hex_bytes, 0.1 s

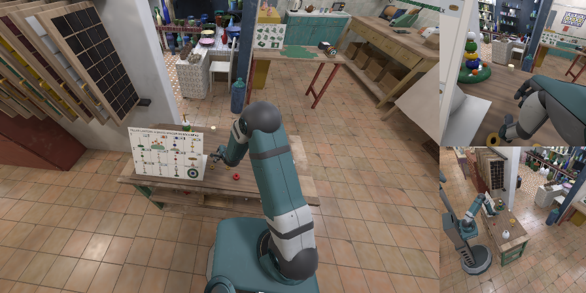R -26 753 520, -48 87 12, 24 0 97, 24, tips 16 20 106, 17 74 107, 6 43 74. Base. Head 7 52. Camera 847, 0 79 62, 100 0 0

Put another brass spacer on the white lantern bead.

7927458978148017DEBF1800800800800800800800800800800800800800800
